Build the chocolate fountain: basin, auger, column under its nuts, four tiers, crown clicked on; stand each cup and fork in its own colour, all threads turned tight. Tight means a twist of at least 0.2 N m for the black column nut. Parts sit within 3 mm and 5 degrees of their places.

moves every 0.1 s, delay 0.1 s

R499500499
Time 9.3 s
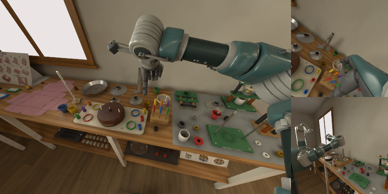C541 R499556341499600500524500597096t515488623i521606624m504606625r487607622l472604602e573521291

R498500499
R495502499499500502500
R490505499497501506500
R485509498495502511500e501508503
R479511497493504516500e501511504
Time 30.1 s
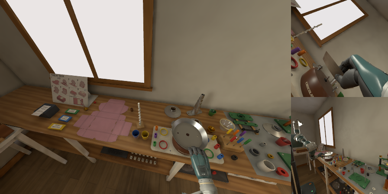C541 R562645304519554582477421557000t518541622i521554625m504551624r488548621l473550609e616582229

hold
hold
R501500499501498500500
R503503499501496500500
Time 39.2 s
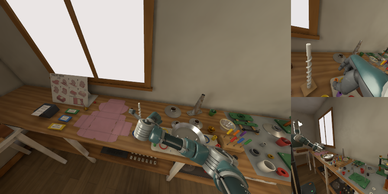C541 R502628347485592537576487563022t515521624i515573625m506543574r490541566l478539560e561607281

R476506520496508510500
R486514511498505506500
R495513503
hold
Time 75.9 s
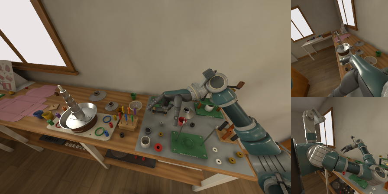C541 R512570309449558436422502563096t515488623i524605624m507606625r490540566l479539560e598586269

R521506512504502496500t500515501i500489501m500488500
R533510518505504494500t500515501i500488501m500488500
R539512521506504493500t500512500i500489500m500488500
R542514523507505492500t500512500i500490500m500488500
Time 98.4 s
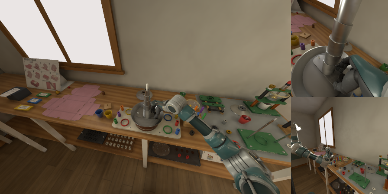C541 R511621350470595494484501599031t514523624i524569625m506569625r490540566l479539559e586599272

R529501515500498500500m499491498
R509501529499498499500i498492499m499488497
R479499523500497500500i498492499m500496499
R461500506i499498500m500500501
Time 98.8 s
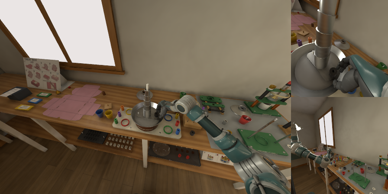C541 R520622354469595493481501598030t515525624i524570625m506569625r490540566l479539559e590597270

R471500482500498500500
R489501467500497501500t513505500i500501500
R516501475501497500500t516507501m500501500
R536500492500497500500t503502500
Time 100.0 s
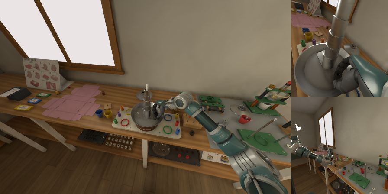C541 R515622352472595486457501590028t515524624i522566624m506569625r490540566l479539559e588595273

Rt500502500i501501501m500497500
Rt500504500i501503501m500495500
Rt500504500
Rt499504500i500503500m500495500
Rt499504500m501500500
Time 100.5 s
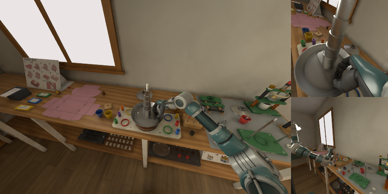C541 R515621352472595486457501590024t515528624i523569625m506565626r490540566l479539559e588595273

R499500499t500505499i500497500m500498499
Rt501514496i500492499m500493497r500500497l500500498
Rt502522492i499487497m499488495
Rt502523491m499487494r500500497l501500497
Rt502519494i499492498m500488496r500500497
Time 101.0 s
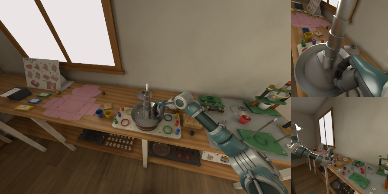C541 R515622352472595486457501590019t515530624i524565625m506564625r490540563l479539557e588596273

R499499500500501500500t502520493i499491497m500488495r500500497l501501498
R499499499500508500500t502519494i499492498m500488496r500500497l500500498
R498499498500515500500r500500497l500500498
R498499498500519500500l500500498e502503496
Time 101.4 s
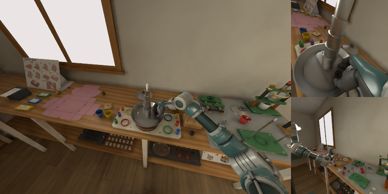C541 R515621352471595488464501593019t514530624i524564625m507564625r490540560l479540555e588596272

R498500499500520500500t504520494m499488495r500501497l500501498
R498500499500521499500t507522492i498492497m499486494l500501498
R498500499500521499500t508526491i498490497m499485493l500501498
R498500499500521500500t510528489i498489496m499483492r499501499
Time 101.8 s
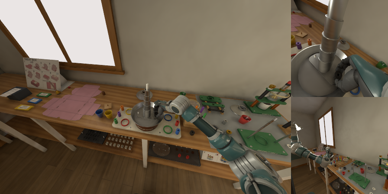C541 R515621352469595497492501600018t511530624i524564625m506564626r490541557l478541552e588598271

R497500499500521500500t511528489m499485493l500501499
R496500499500521500500r499501499
R496500500500520500500t514528489r500502499
R496500500500520500500
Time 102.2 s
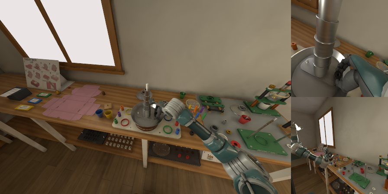C541 R515621352470595506521501598017t509531623i524563625m506563625r490542556l478542551e584601272

R496500500500520500500
R496500501500513500500t517528489
R497500501
Rt519529488
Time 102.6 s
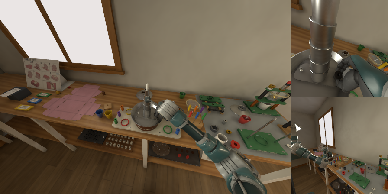C541 R514621352472595512541501591017t509531623i524563625m506564625r490543556l478542551e579604274

R497500501500501500500
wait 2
Rt510523492i498493498m500488495
R498500501t503508498i499498499m500496498
Rt500499500i500501500m500501500
Rt500499500i500501500m500501500
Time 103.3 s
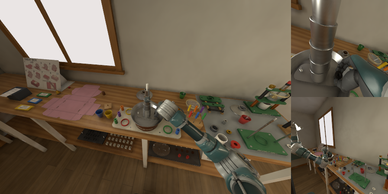C541 R514621352472595512541501591019t514529624i524563624m506564625r490543556l478542551e579604274

Rt501499500i500502500m500502500
Rt501499500i500503500m500502500
Rt502498499i500504500m500504500
Rt501498499i500502500
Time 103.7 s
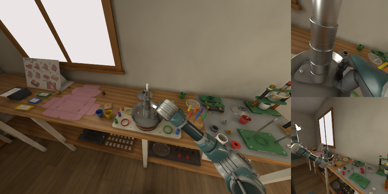C541 R514621352472595512542501591024t513526624i524565624m506566625r490543556l478542551e579604274

Ri501500500
Rt500498500i500500501r500499502l500499501
R499500499500499500500t501499501i500501501r500498506l500500503
R499500499500493500500t501500501i500502501r500499504l500499504
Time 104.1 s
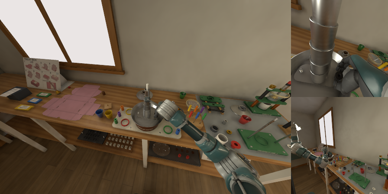C541 R514621352472595512542501591029t514524624i524567625m506569625r490542557l478541552e579604273

R500499500500487500500r500497504l501498506e513492496
R500499500501483500500i500501500r500498504
R500499500501482500500l500500502
R499500500500482500500m501500500l500500502
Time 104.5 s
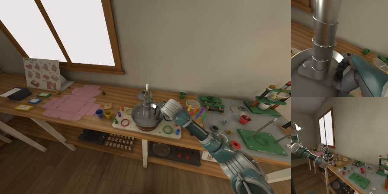C541 R514622352470595507524500597030t515524624i524569626m506569625r490539563l479539558e583602272

R500499500500483500500r500500502
R499499500500483500500
R500499500500482500500r500501501
R499499500500482500500r500501501
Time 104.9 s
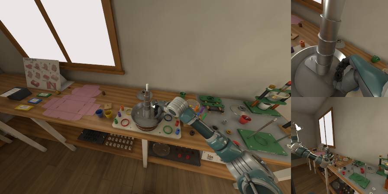C541 R515622352469595499499501600030t515524624i524569625m507569625r490539565l478539559e587599271

R500500500500482500500
R499500500500483500500
R500500500500483500500
R499500499500483500500
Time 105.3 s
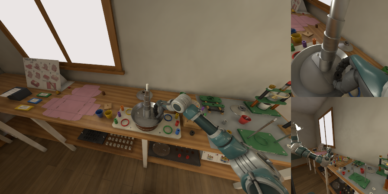C541 R515622352470595491474501597030t515524624i524569625m507569625r490540566l478539559e589596272

R499500499501484500500
R499499500501490500500
hold
hold
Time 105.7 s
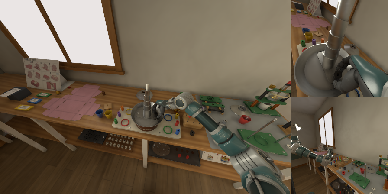C541 R515621352472595486457500590030t515524624i524569625m507569625r490540566l478539559e589595273

hold
hold
hold
R499501498
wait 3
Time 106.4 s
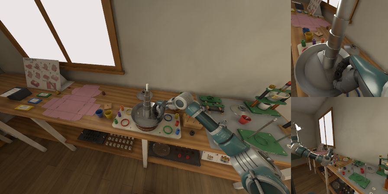C541 R515622352472595486457500590030t515524624i524569625m507569625r490540566l478539559e589595273

Rt500505500i500495500m500495500
hold
Rt500505500i500495500m500495500
Rt500505500i500499500m500499500
Rt500506499i499496499m499496499
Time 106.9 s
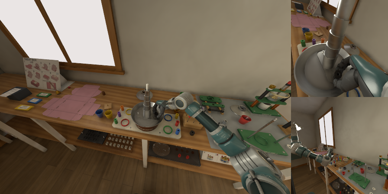C541 R515622352472595486457500590022t515528625i524565626m507566626r490540566l478539559e589595273

Rt502517494i498491497m499491496r500500497l501500498
Rt503527490i498485495m499486494
Rt503528489i498484495m500486494r500500497l501500497
Rt503528489i498484495m500486494r500500497
Rr500500497l500500498
R498499499500504500500r500500497l500500498
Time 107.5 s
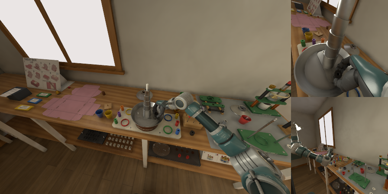C541 R515622352472595486457500590019t515530624i525564625m507564625r490540562l479539556e589595272

R498499499500512500500r500500497l500501498
R498499498500518500500
R498499498500520500500r500501497l500501498
R498499498500520500500
